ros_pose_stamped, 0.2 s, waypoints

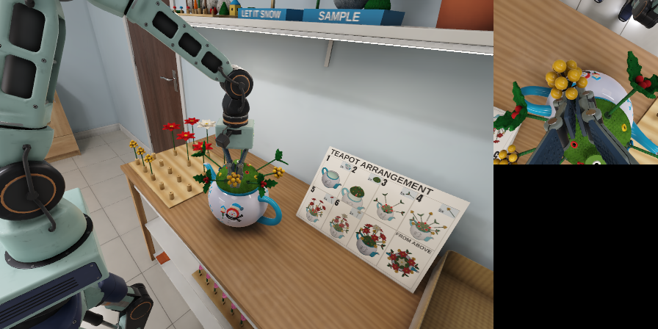R 464 -65 258, 0 -1 -100, -74 67 -1, 2. Base. Camera 136 -513 666, 54 65 -53, 78 -62 4
pose: {position: {x: 0.4639, y: -0.0647, z: 0.2581}, orientation: {x: 0.404, y: -0.915, z: 0.004, w: 0.002}}
gripper: {position: 0.0025}
base: {forward: 0.0000, left: 0.0000, turn_left: 0.000}

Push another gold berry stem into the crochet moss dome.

pose: {position: {x: 0.4623, y: -0.0646, z: 0.2572}, orientation: {x: 0.405, y: -0.914, z: 0.004, w: 0.002}}
gripper: {position: 0.0000}
base: {forward: 0.0000, left: -0.0003, turn_left: 0.000}
